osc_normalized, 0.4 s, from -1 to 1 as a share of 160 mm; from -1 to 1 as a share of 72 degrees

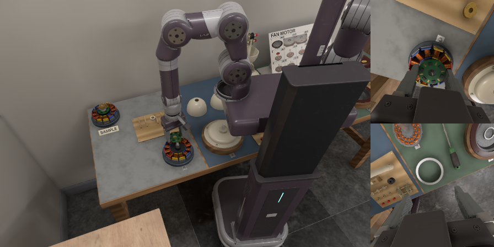R 233 -333 248, 0 0 -100, 0 -100 0, 94. L 68 415 109, 0 0 -100, 42 -91 0, 58. Base. Camera -665 403 967, 68 -3 -73, -8 -100 -3

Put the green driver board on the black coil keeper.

[-0.002, -0.001, 0.000, 0.000, 0.000, 0.000, -1.00, -0.109, -0.049, -0.119, 0.003, 0.002, 0.009, -0.12, 0.000, 0.000, 0.000]
